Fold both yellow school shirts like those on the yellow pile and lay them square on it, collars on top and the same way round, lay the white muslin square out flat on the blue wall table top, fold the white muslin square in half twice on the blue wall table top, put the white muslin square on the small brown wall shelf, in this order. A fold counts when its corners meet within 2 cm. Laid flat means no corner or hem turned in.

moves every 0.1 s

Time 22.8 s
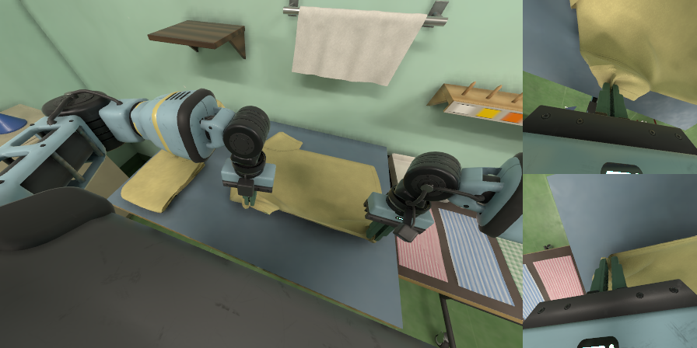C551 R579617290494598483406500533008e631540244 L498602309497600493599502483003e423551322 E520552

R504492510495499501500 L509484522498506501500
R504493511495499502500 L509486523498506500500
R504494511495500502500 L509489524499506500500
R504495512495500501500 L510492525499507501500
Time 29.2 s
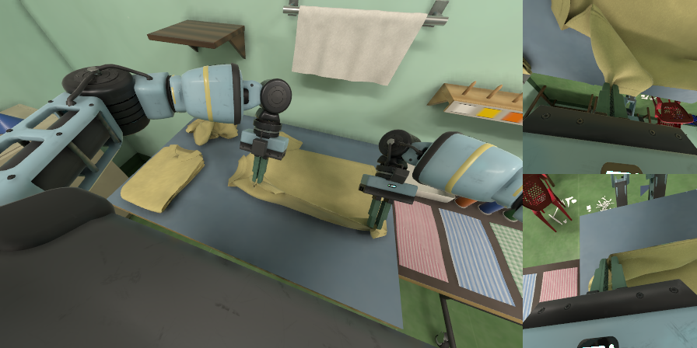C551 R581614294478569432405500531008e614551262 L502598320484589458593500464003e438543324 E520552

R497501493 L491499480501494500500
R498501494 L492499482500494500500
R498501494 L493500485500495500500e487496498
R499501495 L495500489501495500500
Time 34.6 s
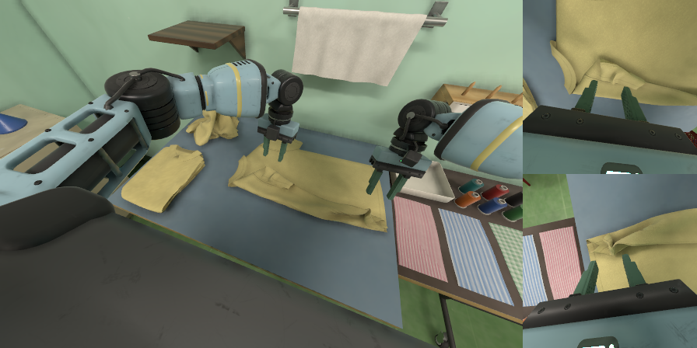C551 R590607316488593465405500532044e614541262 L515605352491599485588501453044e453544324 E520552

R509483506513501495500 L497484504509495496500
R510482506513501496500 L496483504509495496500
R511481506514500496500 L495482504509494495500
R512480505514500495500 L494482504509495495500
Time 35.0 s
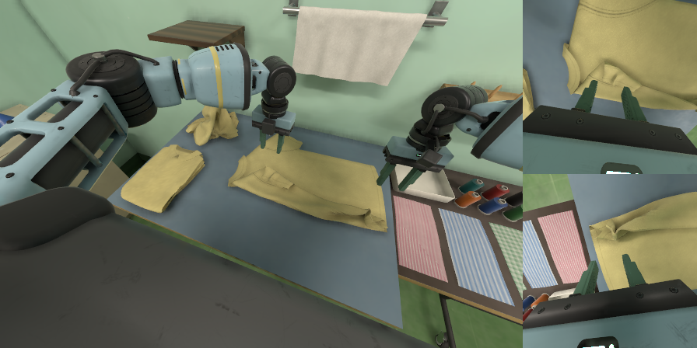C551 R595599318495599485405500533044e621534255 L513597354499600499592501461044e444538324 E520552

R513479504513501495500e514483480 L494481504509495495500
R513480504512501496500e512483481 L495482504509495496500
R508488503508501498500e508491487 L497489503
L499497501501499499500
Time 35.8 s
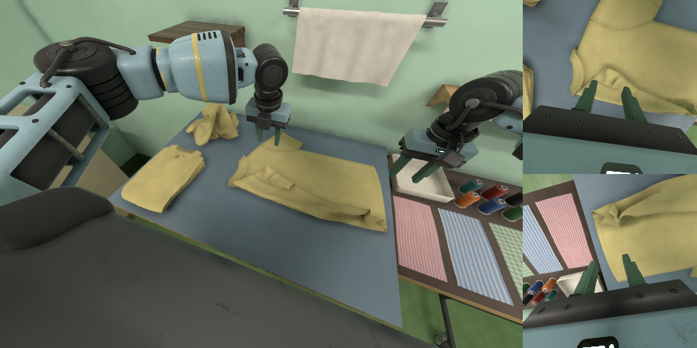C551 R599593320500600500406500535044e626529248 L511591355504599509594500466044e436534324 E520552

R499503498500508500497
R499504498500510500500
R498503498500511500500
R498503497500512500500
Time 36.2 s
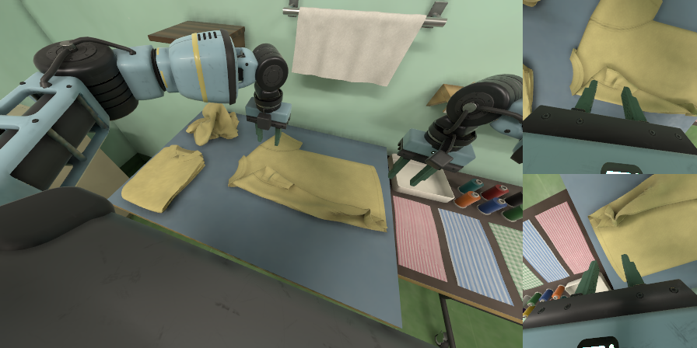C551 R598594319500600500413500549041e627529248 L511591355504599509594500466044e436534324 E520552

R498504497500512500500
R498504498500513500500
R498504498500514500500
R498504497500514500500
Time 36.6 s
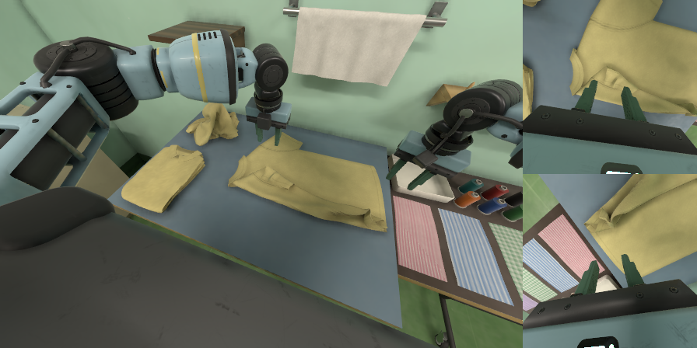C551 R597596317500600500425500566041e627530247 L511591355504599509594500466044e436534324 E520552

R498504496500515500497
R497505496500516500497
R497505497500516500500
R497505497500516500500
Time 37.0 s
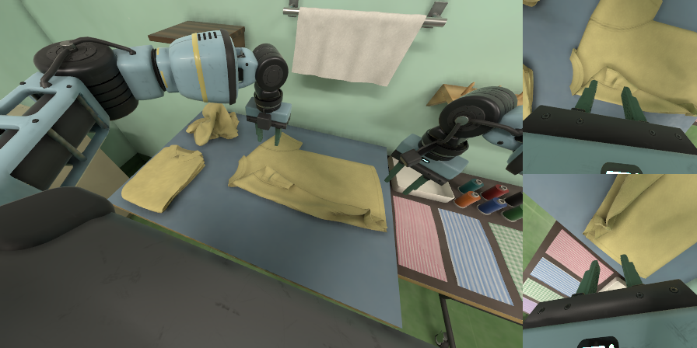C551 R596598316500600500443500582038e628530247 L511591355504599509594500466044e436534324 E520552

R498505497500517500500e500496499
R498505496500518500500e500496499
R497504496500518500500
R497504496500518500500
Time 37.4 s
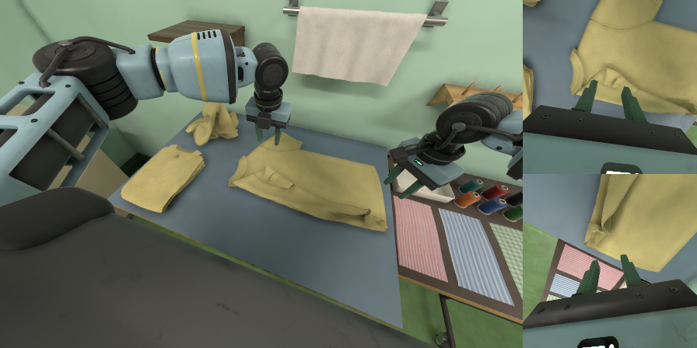C551 R595600314500600500467500594038e628529246 L511591355504599509594500466044e436534324 E520552

R497506496500518500497
R497505496500518500497
R497505496500518500500
R497505496500518500500
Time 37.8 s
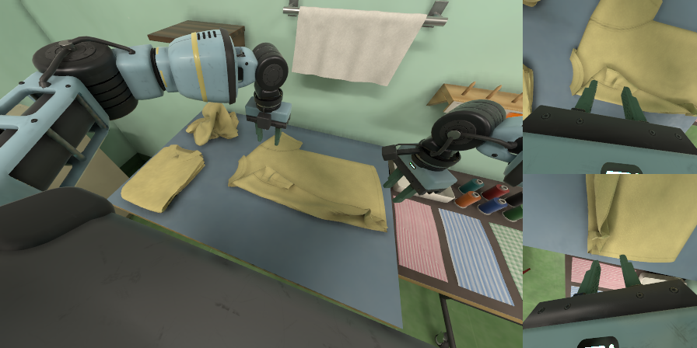C551 R594602312501600500494500600035e628530246 L511591355504599509594500466044e436534324 E520552

R497505496500518501500
R497505497500519501500
R497506497500519500500
R497506496500518500500e499498501
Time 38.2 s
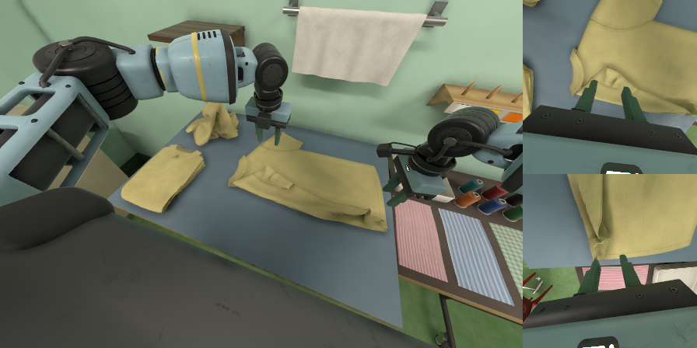C551 R592604311500600500523500597035e629531246 L511591355504599509594500466044e436534324 E520552

R497505496500518500497
R497504496500518500500
R497505496500518500500
R498505497500517500500
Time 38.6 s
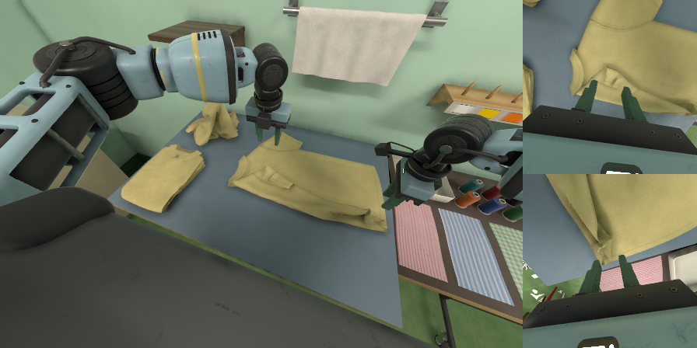C551 R591607309500600500548500588032e629530246 L511591355504599509594500466044e436534324 E520552

R498505497500517500500
R497505496500517500500
R497505496500516500500
R498505497500515500500
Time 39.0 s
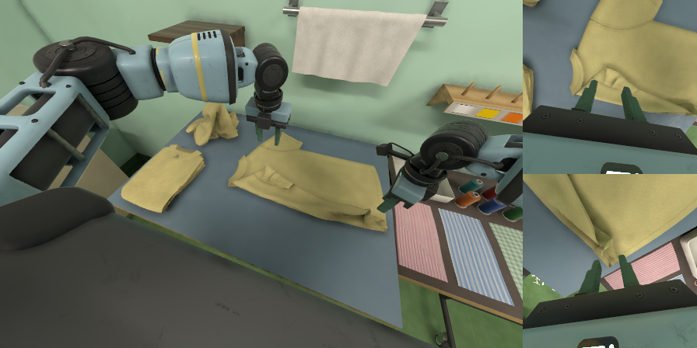C551 R590609308500600500569500573032e629531245 L511591355504599509594500466044e436534324 E520552

R498505497500515500497
R497504497500515500497e499498501
R498504497500514500500e499498501
R498503497500513500500e500500500
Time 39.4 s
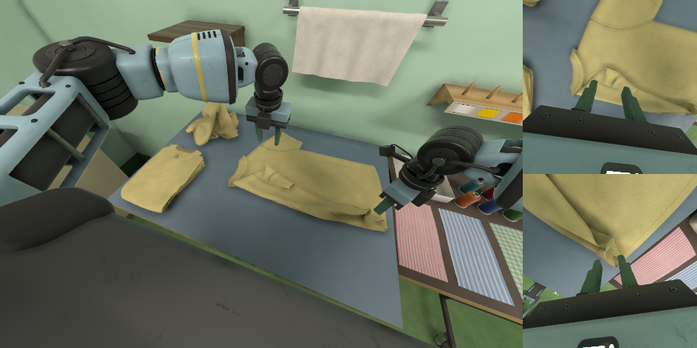C551 R589610306500600500583500556029e629531245 L511591355504599509594500466044e436534324 E520552

R498503497500513500500 L500500500
R498503498500512500500
R498504498500511500500
R498503498500510500500
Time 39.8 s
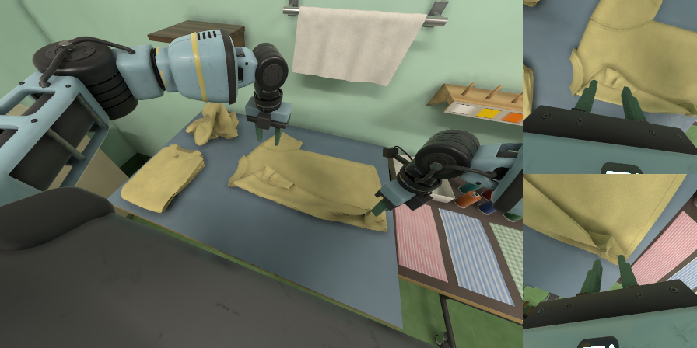C551 R588612305500600500592500540029e629531245 L511591355504599509594500466044e436534324 E520552

R499503498500509500500
hold
R500500499500502500500
hold
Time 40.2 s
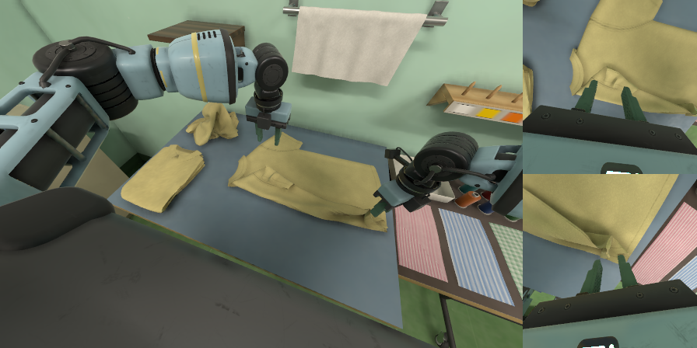C551 R588612305500600500594500534029e629532245 L511591355504599509594500466044e436534324 E520552

hold
R499510500
R499519499
R499521499
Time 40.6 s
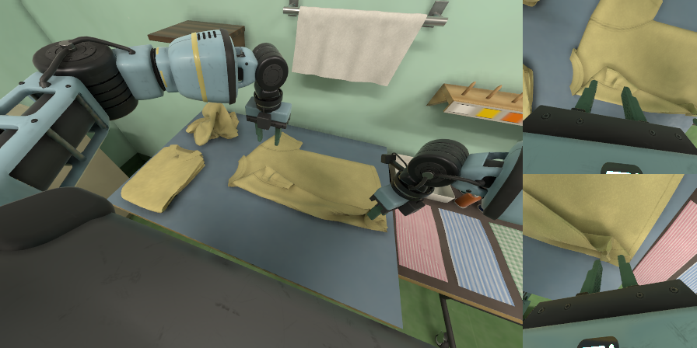C551 R588617304500600500594500534029e629534246 L511591355504599509594500466044e436534324 E520552

R499518499e498506504
R499516499e497504505
R499513500
R499511499
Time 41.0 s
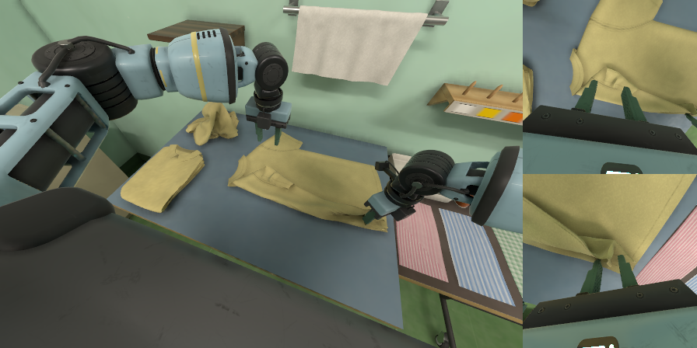C551 R587624304500600500594500534029e628536247 L511591355504599509594500466044e436534323 E520552

R499509499
R500506500
R500504500
R500502500500500500497
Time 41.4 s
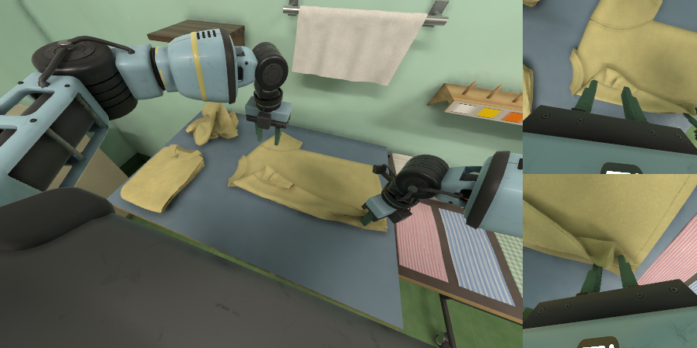C551 R587626304500600500594500534029e628538248 L511591355504599509594500466044e436533323 E520552

R500500500500500500496
R500500500500500500490
R500500500500500500490
R500500500500500500492
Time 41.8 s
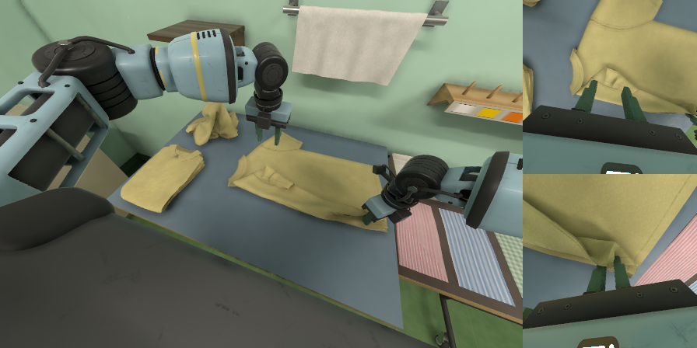C551 R587626304500600500594500534009e628538248 L511591355504599509594500466044e436534323 E520552

R500500500500500500492
hold
R500500500500500500495
hold
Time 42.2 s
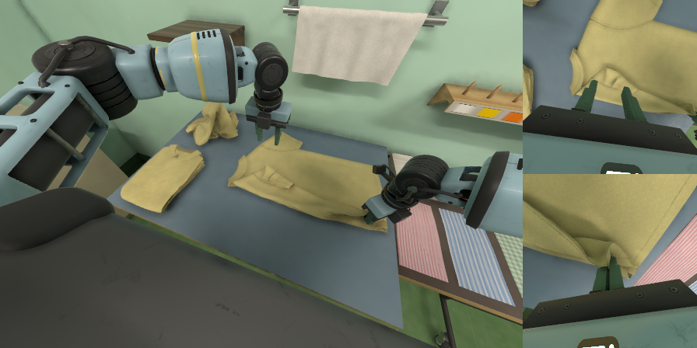C551 R587626304500600500594500534003e628538248 L511591355504599509594500466044e436534323 E520552

hold
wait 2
R501494498499494501500
R503487497499488501500
R504485496498486501500
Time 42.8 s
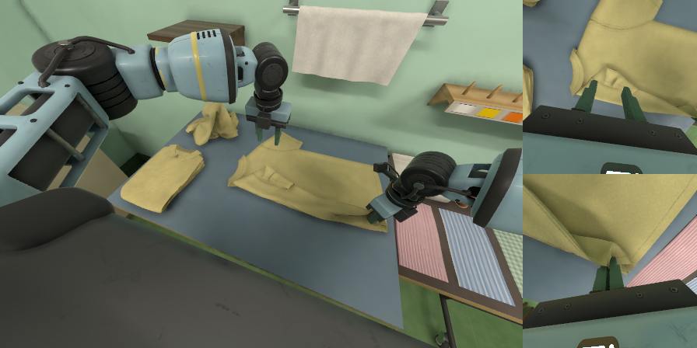C551 R588623303499600499590501544003e629536247 L511591355504599509594500466044e436534323 E520552

R503487496498486502500
R503488497498485502500
R503489497498485501500
R503491497498486501500
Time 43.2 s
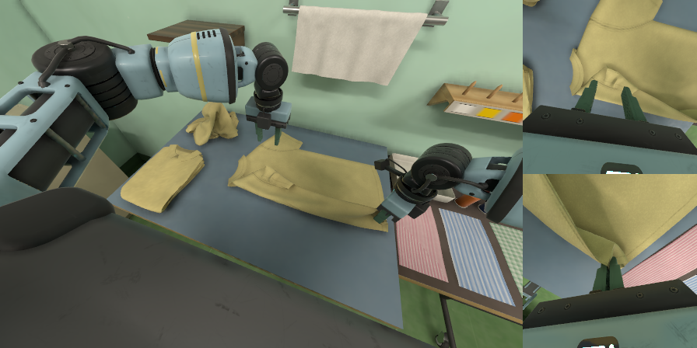C551 R589618301498600495578505563003e630535245 L511591355504599509594500466044e436534323 E520552

R503492498498486502500
R504493498498486501500
R503495498498486501500
R502496498498486501500e499498501
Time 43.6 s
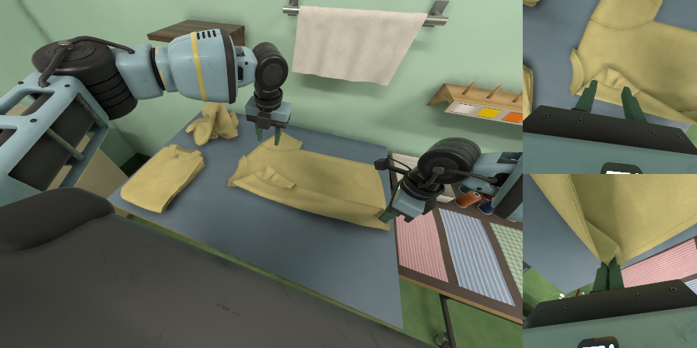C551 R591615301497600492562508578003e630534244 L511591355504599509594500466044e436534324 E520552

R503498499498486502500e499497501
R503499500496489503500
R503501500493491505500
R504501503491492505500
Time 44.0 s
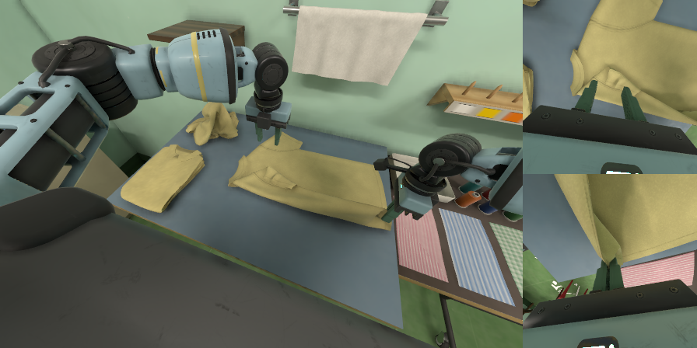C551 R592615301493598483548518586003e630534245 L511591355504599509594500466044e436534324 E520552

R505502506491493505500
R505502508492493505500
R505503508492493505500
R504503507492493505500
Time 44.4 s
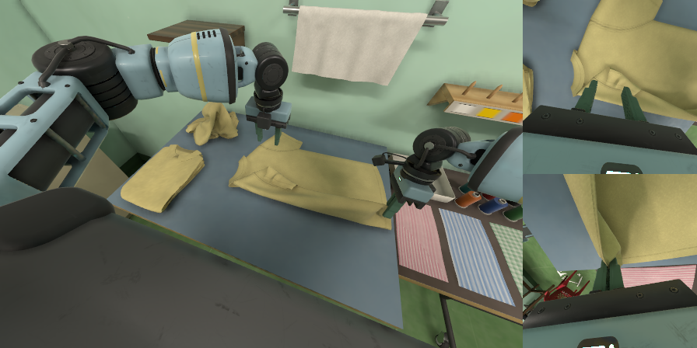C551 R594616304488595470537532587003e625538251 L511591355504599509594500466044e436534324 E520552

R504504507491493505500
R504505507492495504500
R503506506492498503500
R503507506492500502500
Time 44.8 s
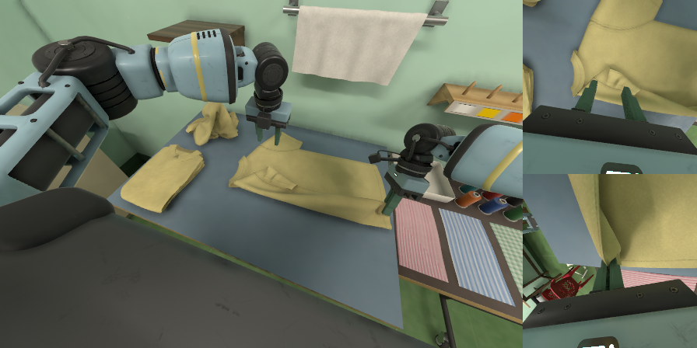C551 R596618307485589457530545584003e619543258 L511591355504599509594500466044e436534323 E520552

R502508506492500502500
R502509505493500502500
R502510505493500503500
R502512505492500503500
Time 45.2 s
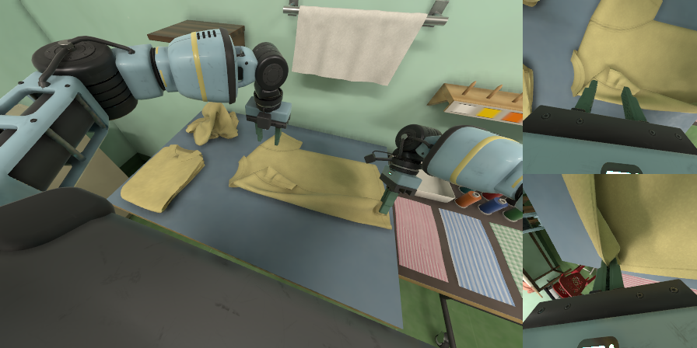C551 R597622309481583447528556578003e611550265 L511591355504599509594500466044e436534324 E520552

R501512505493500502500
R501507503496500501500
hold
hold
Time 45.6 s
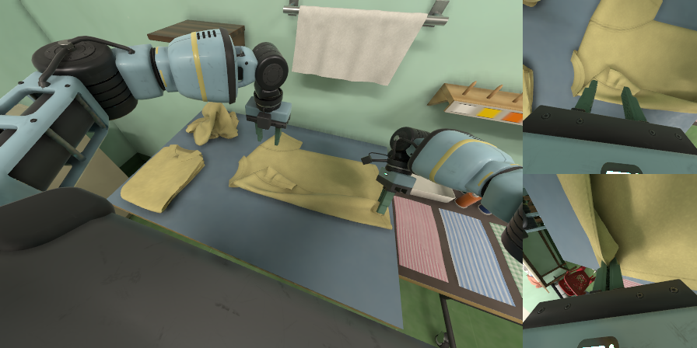C551 R597625310480580443527560575003e604555269 L511591355504599509594500466044e436534323 E520552

hold
hold
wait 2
R499500499 L499500499
R499500497 L499500498 B502500500
